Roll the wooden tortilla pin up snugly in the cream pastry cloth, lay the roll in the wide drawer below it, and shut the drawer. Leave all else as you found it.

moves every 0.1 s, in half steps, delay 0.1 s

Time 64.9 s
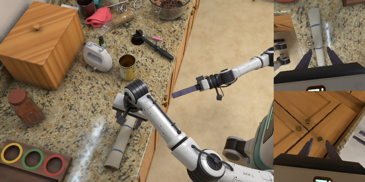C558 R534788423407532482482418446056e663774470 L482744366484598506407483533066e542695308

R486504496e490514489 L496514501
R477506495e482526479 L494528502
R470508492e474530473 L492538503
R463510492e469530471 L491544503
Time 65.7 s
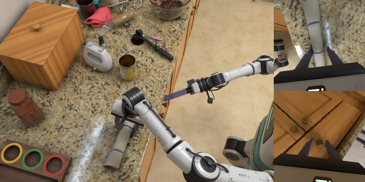C558 R522791421407532482482418446056e653782462 L479757367484598506407483533066e540701307

R497500499
L500500500
R500500500500500500465 L500500500500500500467
hold
hold
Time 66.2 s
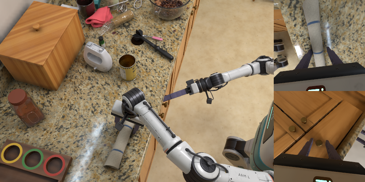C558 R522791421407532482482418446056e653782462 L479757367483598506407483533066e540701307

hold
hold
hold
hold
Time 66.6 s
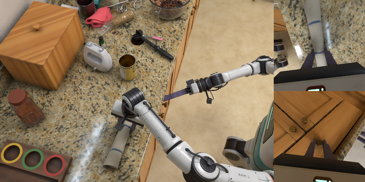C558 R522791421407532482482418446030e653782462 L479757367484598506407483533041e540701307

hold
hold
L500500500500500500490
hold
R499496498
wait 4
R503496497 L500498500
R509496495499498498500 L502494499
R522496490499494496500 L504482499
R537498485498492494500 L506470498
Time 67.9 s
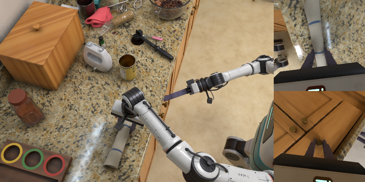C558 R524791420408534480482418446030e654780464 L480756367484599505407483533041e540700307

R548498481498490494500 L513464500
R556498478497486492500 L524466502
R560498477497484491500 L538476506
R561498474497484491500 L553488511
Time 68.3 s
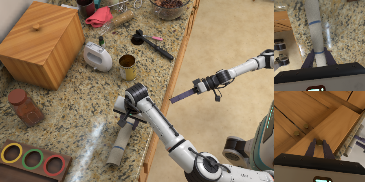C558 R535791416412539471482418445030e660774470 L485750368483598506407483533041e541697305

R561498474497486492500 L565496515500498500500
R561498474497486492500 L570498518
R561498474497484491500 L572498517
R559498475497484491500 L572500517
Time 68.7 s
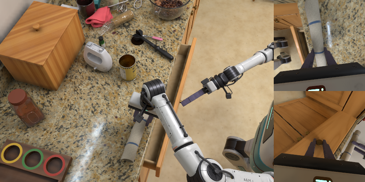C558 R548791412419544462482418445030e668765476 L499750372483598505407482532041e542694300

R559498475495484491500 L572500517
R561498474495484491500 L572500517
R562498472497484491500 L572500517499498498500
R562498472497486491500 L572500517
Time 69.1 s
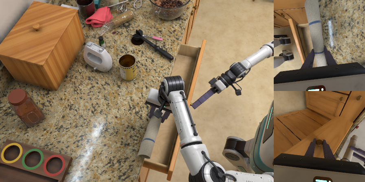C558 R561791408427548452482418445030e674756480 L515750376483598505407482531041e543692299

R558498473497486491500 L567500517
R549498477495486493500 L558500514
R538498480496490495500 L544500510
R526498484499494496500 L530500507
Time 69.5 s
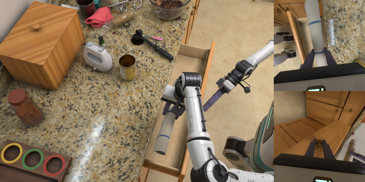C558 R571791404434551446482418445030e679749481 L527751379483598505407483531041e544690300

R515498488499494496500 L516498503
R507498491 L504498501
hold
hold
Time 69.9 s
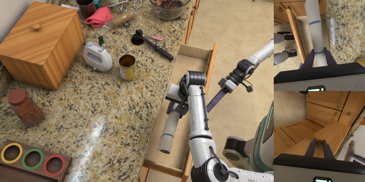C558 R573791404436552444482418445030e680748481 L529751379484599505407483531041e544690301

hold
L503508501
L505522507501498502500
L507544513
L508560516e490520514
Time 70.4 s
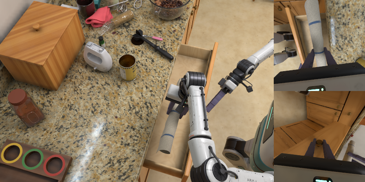C558 R573791404436552444482418445030e680748481 L530755381483598505406482530041e543692302

L507572514502500499500e490522514
L507576513e488528513
L505580507e487532511
L503580503e487536511
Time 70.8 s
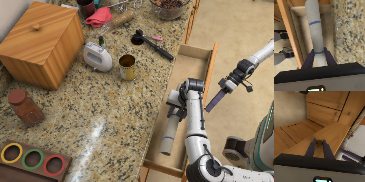C558 R573791404436552444482418445030e680748481 L531771384483598506406482530041e540698305

L500580500e488536508
L499580498e489536510
L500572500e491532510
L500562500e493528511
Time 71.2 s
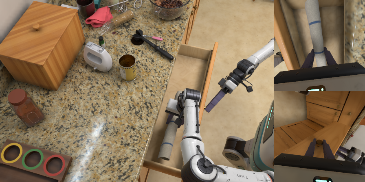C558 R573791404436552444482418445030e680748481 L531790384483598505406483530041e538706307

L502544499
L502526499
hold
L500500500
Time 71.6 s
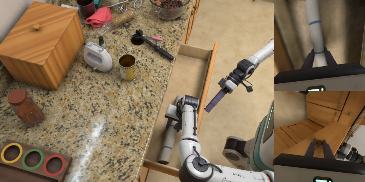C558 R573791404436552444482418445030e680748481 L531799384483598506406482530041e537710309

hold
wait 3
L499502498
L499506498
L500508500
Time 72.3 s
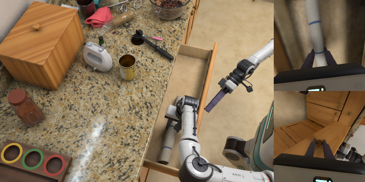C558 R573791404436552444482418445030e680748481 L531799384483598506406482530041e537710309

L500508500
L502506499
L501506497
L499508498
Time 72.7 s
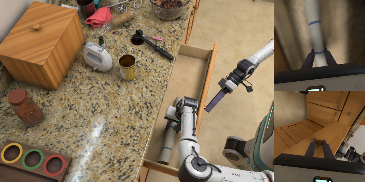C558 R573791404436552444482418445030e680748481 L531801384483598506406482530041e537711309

L499510498
R500500500500500500500 L500498500
hold
hold
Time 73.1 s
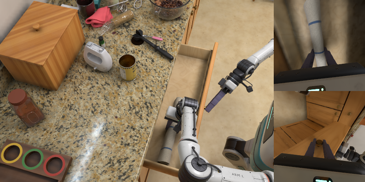C558 R573791404436552444482418445030e680748481 L531801384483598506406482530041e537711309

hold
hold
hold
L499500498500500500516
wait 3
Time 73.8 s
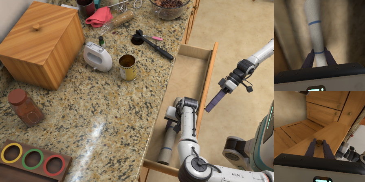C558 R573791404436552444482418445030e680748481 L531801384483598506406482530057e537711309

L500498500
L502490499
L504476499
L506460498
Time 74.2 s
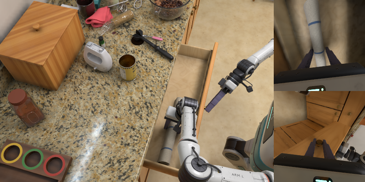C558 R573791404436552444482418445030e680748481 L531799384483598506406482530057e537710308

L505446496
L504432492
L501420491498502501500e512458485
L499410490e514454485
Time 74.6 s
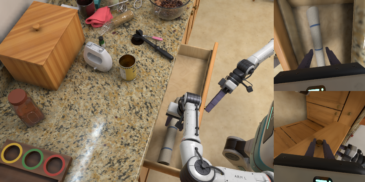C558 R573791404436552444482418445030e680748481 L532786383483598506406482530057e539703305

L496410489e513460483
L497422491e512468485
L497440492e511474490
L498460494
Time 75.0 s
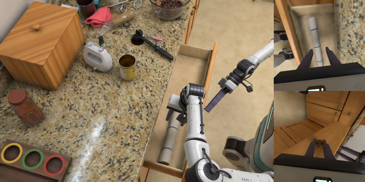C558 R573791404436552444482418445030e680748481 L532768381483598506407482531057e541695301

L499476496
hold
L500498500
hold
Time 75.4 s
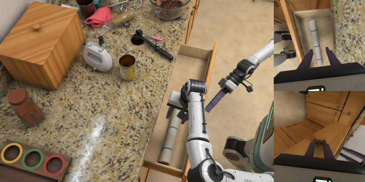C558 R573791404436552444482418445030e680748481 L532764380483598505407482531057e542694301

hold
R498500501 L500496500500500500513
R493498505501502502500 L504488499
R484498508499504504500 L509474495
R470498512500506506500 L515456488
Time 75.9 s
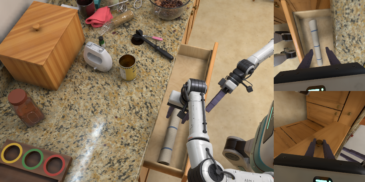C558 R572791404435552445482418445030e679748481 L532762380483598505407482531057e542693300

R457498517503510508500 L522444484
R444498522503514509500 L528442477
R435498525504516511500 L534446471
R427498528505518513500 L542452462
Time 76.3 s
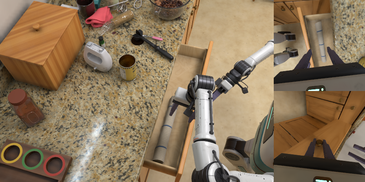C558 R563791407428549451482418445030e674755480 L538750375483598506407482531070e545688296

R421498530505518513500 L544460461
R421498530503518514500 L540470463
R421498530503520514500 L532478470
R425498528505520513500 L522486479
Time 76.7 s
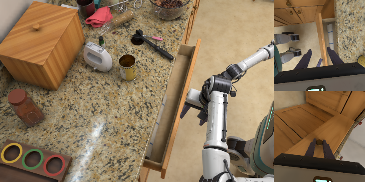C558 R546791413418543462482418445030e666767474 L547741367483598506407482531070e548685289

R429498527504518511500 L513492489
R436498524503516509500
R448498520503514509500 L500500500
R459498516503510508500
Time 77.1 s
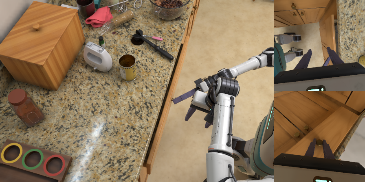C558 R532791418411537474482418446030e658777467 L549740365483598506407482531070e548685288

R467498514502508506500
R474498511501506504500
R482498508501506504500
R487498507
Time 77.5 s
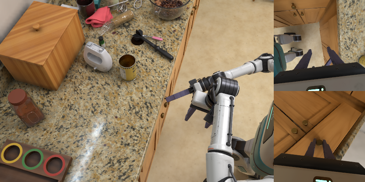C558 R525791420408534479482418446030e655780464 L549740365483598505407482531070e548685288

R489498506501502502500
R489498506501502502500
R491498505
R494498506501502502500
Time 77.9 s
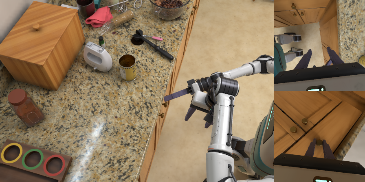C558 R523791420408533481482418446030e653781463 L549740365483598505407482531070e548685288

R494498506501504502500
R491498505
R491498505501502502500
R492498507501502502500
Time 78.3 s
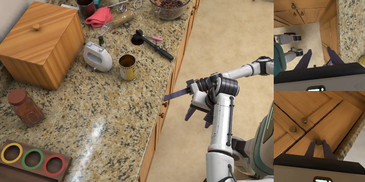C558 R522791421407532482482418446030e653782462 L549740365483598505407482531070e548685288

R490498508
hold
hold
R498502501500500500500
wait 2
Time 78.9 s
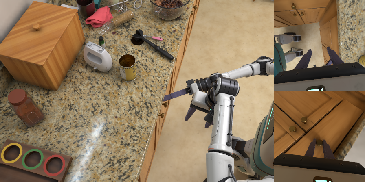C558 R522791421407532482482418446030e653782462 L549740365483598505407482531070e548685288

hold
R500500500
hold
hold
hold
hold
R500500500500500500526
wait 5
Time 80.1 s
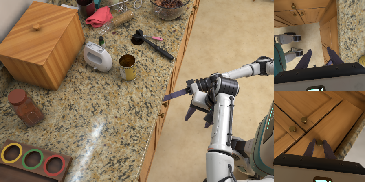C558 R522791421407532483482418446055e653782462 L549740365483598505407482531070e548685288

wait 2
R501500502
R504496505501502502500
R515490507e519510493
R536486506502498499500e534504501
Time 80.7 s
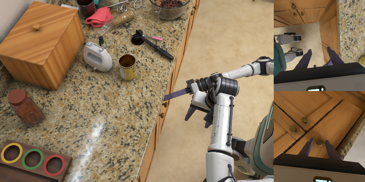C558 R523790422406531483482418446056e655783461 L549740365483598505407482531070e548685288

R554482504501494496500e544482523
R565478498497490492500e547456545
R566476496497486491500e546442552
R561476493497484491500e540438547
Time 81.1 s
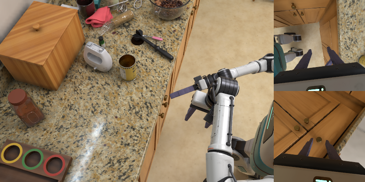C558 R535786422409535478482418445056e665775469 L549740365483598505407482531070e548685288

R548482492497486492500e530446538
R532488493498492494500
R518494498499496496500
hold
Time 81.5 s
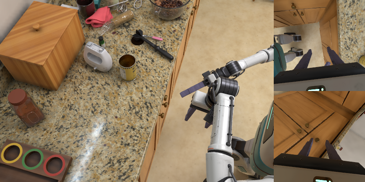C558 R544782421413539471482418445056e670767474 L549740365483598505407482531070e548685288

hold
R500500500500498500500
hold
hold
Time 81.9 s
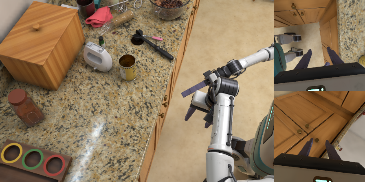C558 R545782421413539469482418445056e670766475 L549740365483598505407482531070e548685288

hold
hold
hold
hold
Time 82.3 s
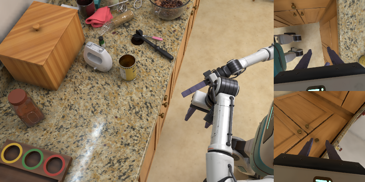C558 R545782421413539469482418445056e670766475 L549740365483598505407482531070e548685288

hold
hold
hold
hold
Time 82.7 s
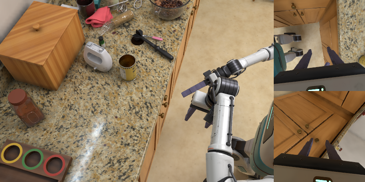C558 R545782421413539469482418445056e670766475 L549740365483598505407482531070e548685288

done
